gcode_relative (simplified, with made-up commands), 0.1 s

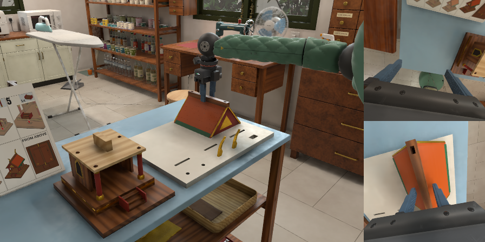R 889 -531 132, 0 0 -100, 3 -100 0, 42. L 756 324 278, 0 0 -100, 0 -100 0, 110. Camera 89 321 548, 68 -61 -41, -67 -74 -1

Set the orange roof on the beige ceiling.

T1 G91 G1 X0.3 Y-0.1 Z-0.3 A-0.2 B0.0 C0.0 S3.4
